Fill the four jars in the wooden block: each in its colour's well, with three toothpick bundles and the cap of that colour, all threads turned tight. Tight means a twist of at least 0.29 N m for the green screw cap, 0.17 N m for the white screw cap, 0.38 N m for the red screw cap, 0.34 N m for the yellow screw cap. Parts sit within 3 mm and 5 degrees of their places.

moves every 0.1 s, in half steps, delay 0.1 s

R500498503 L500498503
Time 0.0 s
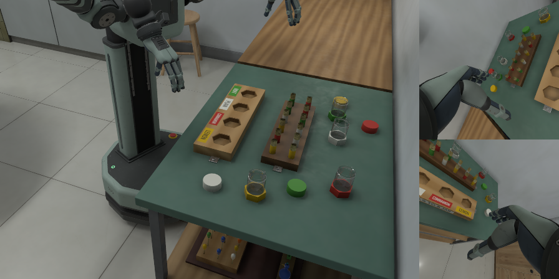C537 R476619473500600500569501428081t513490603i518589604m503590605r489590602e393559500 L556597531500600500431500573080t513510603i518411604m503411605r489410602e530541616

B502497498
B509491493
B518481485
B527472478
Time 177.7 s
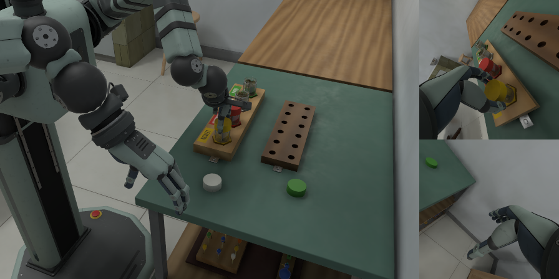C537 R480608358499600500593501464081t513490603i518589604m503590605r489590602e393548347 L513643458501600501477501403055t513495604i520427605m505427605r492466555e475551468

Li500504500m500505500
Lt500495500i500504500m500505500
L500502503t500496500i500505500m500505500
Lt500501500i500505500m500505500
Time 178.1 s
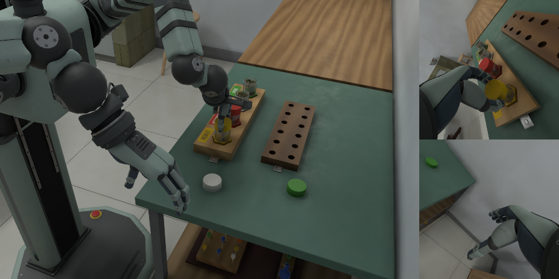C537 R480608358499600500593501464081t513490603i518589604m503590605r489590602e393548347 L513643459501600501477501403044t513489604i520432605m505433605r492466555e475551468

L500502503i500505500m500499500
L500502503498504501500t500493500i500502500m500503500
L498504501498532501500t501478497i499507499m500508498r500500498
L500502503500564500500t503467491i499513497m500515495
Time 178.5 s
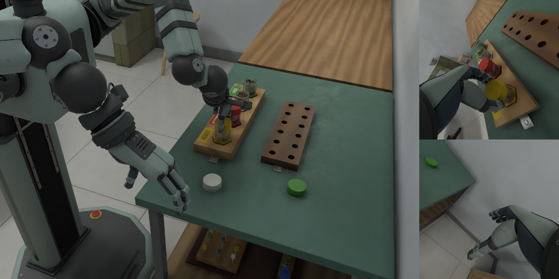C537 R480608358499600500593501464081t513490603i518589604m503590605r489590602e393548347 L513644459500600500474500403042t513490605i520435606m505435605r492466555e475550469

L498502504500588500500t503465489i499516496m500516494r500500497
L499502506500602500500t503465489i498518496m500518494
L501502504500608500500r500500498
L501502504500608500500r500500498
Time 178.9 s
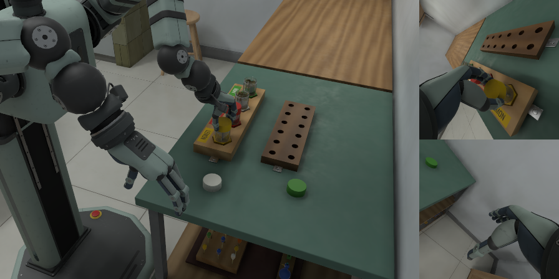C537 R480608358499600500593501464081t513490603i518589604m503590605r489590602e393548347 L513644459500600500420500440039t514487605i520436605m506435605r492466552e472541476

L501502504498608501500t501465489m499517495r500500498
L501502504498606501500
L501504504500604500500i499517496r500499498e519488600
L498504504500600500500e505490578
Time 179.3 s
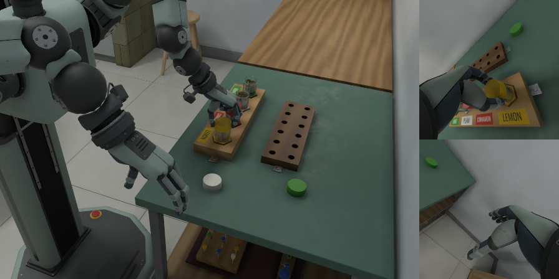C537 R480608358499600500593501464081t513490603i518589604m503590605r489590602e393548347 L513644458499600500402499522039t514488605i520436605m505436605r492466550e475536495

L500504503500598500500e503496562
L500502503500598500500r500499498
L500502503500602500500
R500498503 L501504504498606501500
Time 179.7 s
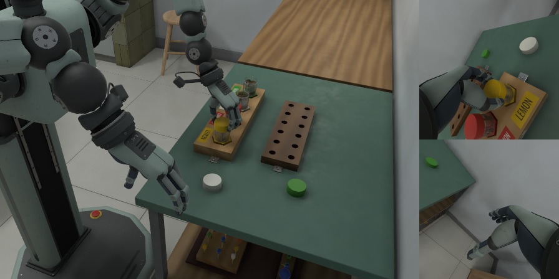C537 R480608358499600500593501464081t513490603i518589604m503590605r489590602e393548347 L513644458499600501433499574039t513487605i520436605m505435605r491465548e477537511

L500502503498608501500
L501502502500610500500
L501502502500610500500
L500502503500610500500
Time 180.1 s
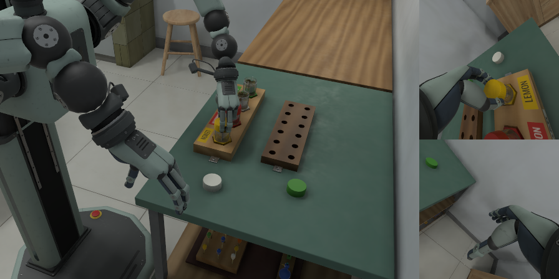C537 R480608358499600500593501464081t513490603i518589604m503590605r489590602e393548347 L513644458500600501505499600039t514487605i520436605m505435605r491465547e483545513

L500502503501608502500
L498502501503608500500
L498502501502608499500
L498502501500608500500
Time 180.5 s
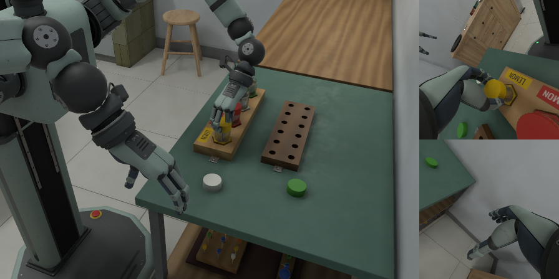C537 R480608358499600500593501464081t513490603i518589604m503590605r489590602e393548347 L513644458500600501573499568039t513487605i520436605m505435605r491465547e489552501

L500502503501608502500
L500502503503610500500t500466488r500499500
L498502504503604500500
L498502504503592500500t494466489i499519496
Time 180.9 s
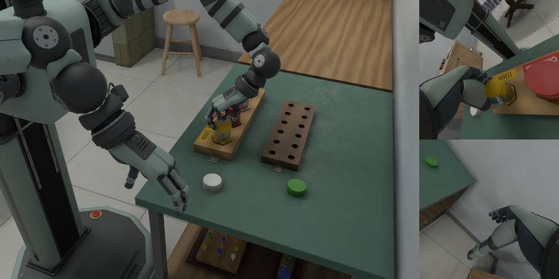C537 R480608358499600500593501464081t513490603i518589604m503590605r489590602e393548347 L513645458501600500600499497038t519487604i519434605m504437605r491464547e489559484

L498502507503564500500
L499500508502532499500t488467489
L502500509502512499500t486466489
hold
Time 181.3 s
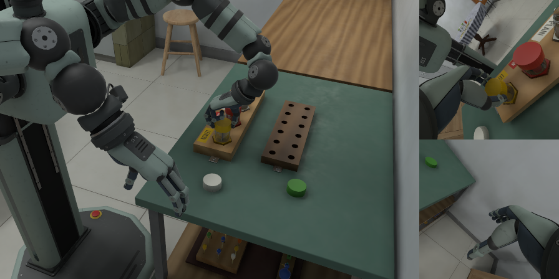C537 R480608357499600500593501464081t513490603i518589604m503590605r489590602e393548347 L512645458500600500593500462037t522486604i519434605m502438605r491464547e486560477

Lt485466488m503514495
L500500507502514499500
L500502507502528499500t484466488
L500500507502530499500
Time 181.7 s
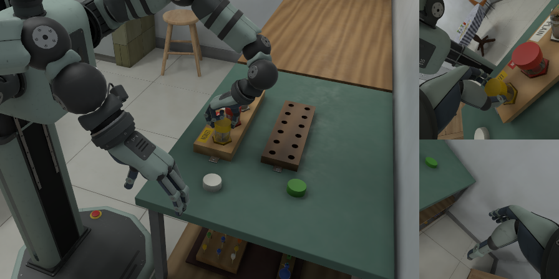C537 R480608358499600500593501464081t513490603i518589604m503590605r489590602e393548347 L512645458500600499590499457037t521486604i519435605m502438605r491464547e485560475

hold
hold
hold
L500500507502488499500t491474493i500513498m503510497
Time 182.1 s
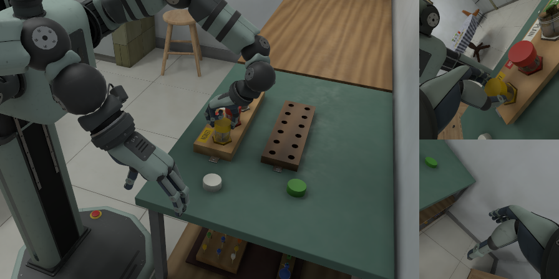C537 R480608358499600500593501464081t513490603i518589604m503590605r489590602e393548347 L512645458500600499587499450037t521486604i519435605m502438605r491464547e484560473

L500500507502472499500t495493499i500504499m501503499
L502500506503470500500t500501500i500499500m499500500
L502500506503476500500m499500500
L501498504502482499500t502500500i500499500m500499500
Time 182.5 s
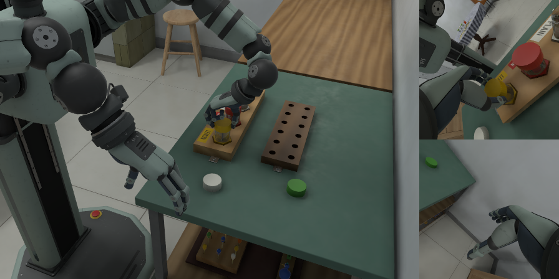C537 R480608358499600500593501464081t513490603i518589604m503590605r489590602e393548347 L512645458500600500594500467041t520489604i519433605m502437605r491464547e487560479

L500494503502488499500i500499500
L498480501502494499500t501502500i499496500m500497500
L497466500502496499500t498506500i500493500m501493500r500501503
L495462494502482499500t494508500i500491500m502490500r500502505
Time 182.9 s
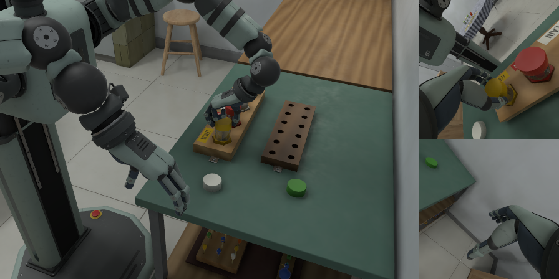C537 R480608358499600500593501464081t513490603i518589604m503590605r489590602e393548347 L513642458500600501597500474045t521490604i519430605m502434605r491464547e487557481

L494470485500462500500t493508500i501491500m502490500r500502506
L493484470499436498500i501495500m502493500
L493496460499414498500t497502500i501499500r500500503
L491500454500402500500t498500500i500501500m501499500r500500502
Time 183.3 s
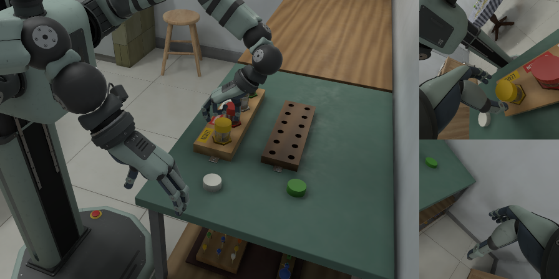C537 R480608358499600500593501464081t513490603i518589604m503590605r489590602e393548347 L512637453501600501600499508064t515499604i520421605m505423605r492466553e488554490

L489500451498398501500
L489498451500396500500i500501500e491472549
L487498452500396500500
L487498452499398498500
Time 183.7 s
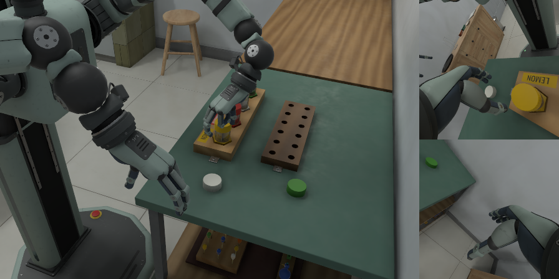C537 R480608358499600500593501464081t513490603i518589604m503590605r489590602e393548347 L510637443500600502567499574063t513499604i520422605m505423605r492466555e486548500

L489500451499398498500
L490510450499398498500
L490522450499398498500
L490536450499396498500
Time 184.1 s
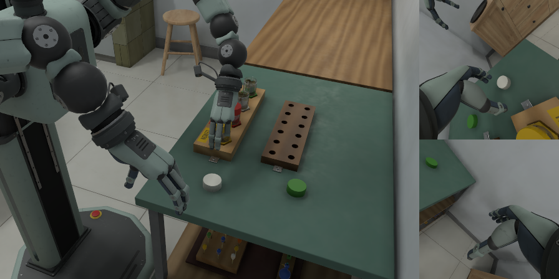C537 R480608358499600500593501464081t513490603i518589604m503590605r489590602e393548347 L508639432499600502499498600063t513499604i520422605m505423605r492466555e481542499

L490546453499398498500
L491550457499412498500
L491546464499428498500
L495544479499454498500
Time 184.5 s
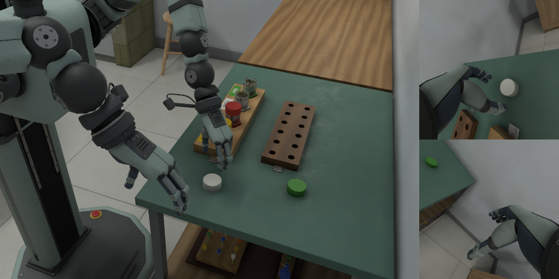C537 R480608358499600500593501464081t513490603i518589604m503590605r489590602e393548347 L506649423499600501437498577063t513499604i520422605m505423605r492466555e477544480

L497540492499480498500
L498524501500494500500
L500508503
hold
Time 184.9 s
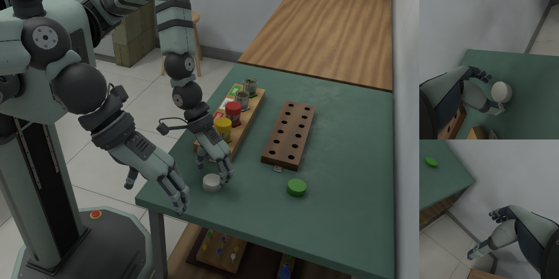C537 R480608358499600500593501464081t513490603i518589604m503590605r489590602e393548347 L506655421500600501426499567063t513499604i520422605m505423605r492466555e477548475

hold
hold
L500498503
L500502503t500496500i500504500m500504500
